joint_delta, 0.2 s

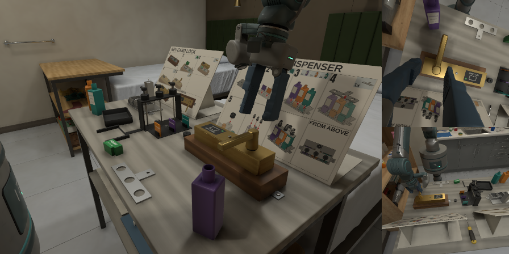R joints 15 54 73 0 70 -9, 616 -160 182, -27 8 -96, 13 99 5, 52. Torso joints 262. Camera 195 -447 357, 60 69 -40, 75 -66 -2

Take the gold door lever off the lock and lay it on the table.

R500504499500498500500
